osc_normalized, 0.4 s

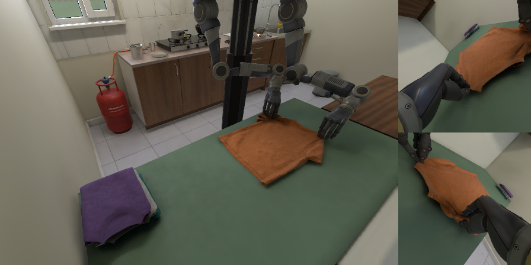R 323 168 824, 17 -4 -98, 96 -20 17, 0, tips 15 40 124, 23 52 126, 3 50 125, -13 47 122, -28 49 109. L 474 351 826, 24 -29 -93, -60 71 -37, 0, tips 14 -40 125, 20 -50 126, 4 -50 125, -13 -47 122, -28 -49 109. Base. Camera 1181 -131 1354, -79 -9 -61, -10 99 -2

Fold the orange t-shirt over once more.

[0.000, 0.000, 0.000, 0.000, 0.000, 0.000, 0.91, -0.017, -0.169, 0.058, 0.007, 0.128, 0.034, -0.001, 0.088, 0.016, 0.003, 0.061, 0.003, -0.003, 0.067, 0.000, 0.000, 0.000, 0.000, 0.000, 0.000, 0.000, 0.93, -0.019, 0.174, 0.060, 0.010, -0.144, 0.039, -0.005, -0.090, 0.018, 0.000, -0.065, 0.000, -0.004, -0.074, 0.000, 0.000, 0.000, 0.000]
